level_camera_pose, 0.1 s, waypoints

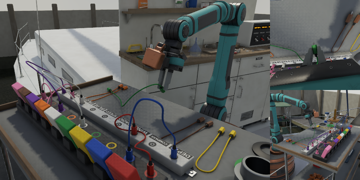R 112 317 831, -21 94 -27, 80 1 -60, 16. Camera 436, 0 37 93, 100 0 0
R528579458479594473580501440016

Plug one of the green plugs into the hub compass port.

R533577433460581458573500431001
